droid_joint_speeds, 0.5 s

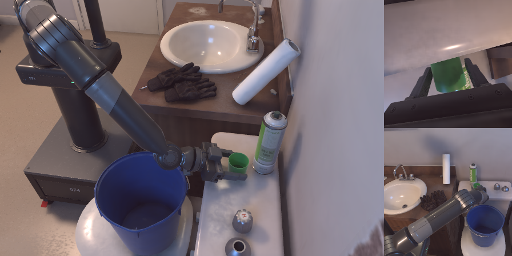R joints -38 75 27 69 87 36 38, 419 754 323, -25 91 -34, -97 -26 1, 70. Camera 992 699 1023, -71 -11 -70, -15 99 0

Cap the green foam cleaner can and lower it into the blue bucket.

[-0.01, 0.01, 0.00, -0.01, -0.01, 0.00, 0.02, 0.39]
